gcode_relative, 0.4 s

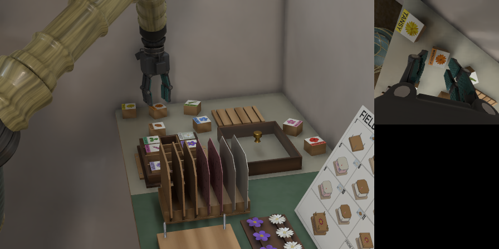R 826 89 70, -1 0 -100, 94 -34 -1, 51. Base. Camera -394 -1237 832, 64 63 -43, 69 -73 -4

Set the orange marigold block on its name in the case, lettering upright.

G91 G1 X4.9 Y4.5 Z-9.9 A-0.3 B0.5 C0.2 S50.7
